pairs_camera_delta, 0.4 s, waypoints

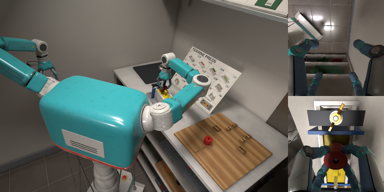R 134 -66 1212, -8 78 62, 92 31 -26, 36, tips 0 -24 123, 24 0 123, 0 25 123, -25 0 123. L -614 -119 1121, -7 78 62, -97 -20 15, 89, tips 0 51 123, 51 0 123, 0 -51 123, -51 0 123. Base. Camera 831, 6 -78 -62

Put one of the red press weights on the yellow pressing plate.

R: position x=-1 y=+6 z=+5 grip=-15 thumb thumb_x=+0 thumb_y=+14 thumb_z=-6 index index_x=-18 index_y=-1 index_z=-9 middle middle_x=-3 middle_y=-20 middle_z=-9 ring ring_x=+20 ring_y=-1 ring_z=-8 | L: position x=+0 y=+0 z=+0 grip=+1 thumb thumb_x=+0 thumb_y=+0 thumb_z=+0 index index_x=+1 index_y=+0 index_z=+0 middle middle_x=+0 middle_y=+0 middle_z=+0 ring ring_x=+0 ring_y=+0 ring_z=+0 | base forward=+0 left=+0 turn_left=+0.0
